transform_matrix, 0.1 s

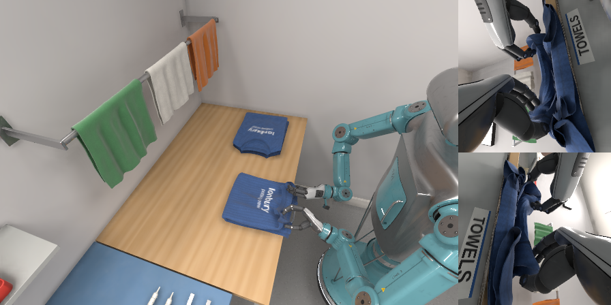R 475 -66 826, 94 -28 -18, 33 77 55, 35, tips 15 22 124, 21 72 125, 4 72 125. L 473 104 826, 93 33 -18, -37 76 -53, 36, tips 15 -21 124, 21 -72 125, 4 -72 125. Base. Camera 480 654 1730, 27 -67 -69, -94 -32 -6
right matrix: 0.015 0.330 0.944 0.475 0.579 0.767 -0.277 -0.066 -0.815 0.551 -0.180 0.826; gripper: 0.035; thumb: 0.015 0.022 0.124; index: 0.021 0.072 0.125; middle: 0.004 0.072 0.125
left matrix: 0.041 -0.372 0.927 0.473 -0.556 0.763 0.331 0.104 -0.830 -0.529 -0.175 0.826; gripper: 0.036; thumb: 0.015 -0.021 0.124; index: 0.021 -0.072 0.125; middle: 0.004 -0.072 0.125
base: 0.000 0.000 0.000

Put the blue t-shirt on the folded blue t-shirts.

right matrix: 0.004 0.337 0.942 0.471 0.580 0.767 -0.277 -0.068 -0.815 0.547 -0.192 0.829; thumb: 0.015 0.021 0.124
left matrix: 0.038 -0.374 0.927 0.469 -0.559 0.761 0.330 0.106 -0.828 -0.531 -0.180 0.829; gripper: 0.035; middle: 0.004 -0.073 0.126
